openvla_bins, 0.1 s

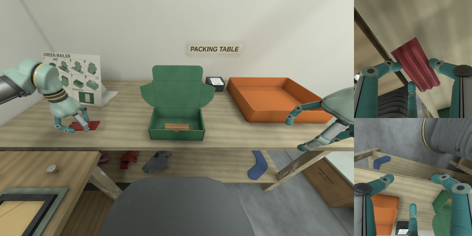R 370 50 337, -10 66 74, -96 -26 10, 88, tips 0 -53 147, 45 26 147, -45 26 147. L -430 39 531, 0 74 68, -5 -68 74, 59, tips 0 45 144, 27 -19 143, -28 -19 143. Base. Head 0 42. Camera 457, 0 -74 -67

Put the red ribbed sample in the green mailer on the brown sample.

120 117 138 135 117 125 159 128 128 128 128 128 128 128 128 128 143 123 120 128 128 128 76 128 128 128 128 128 128 128 128 128 128 128 128 128 128
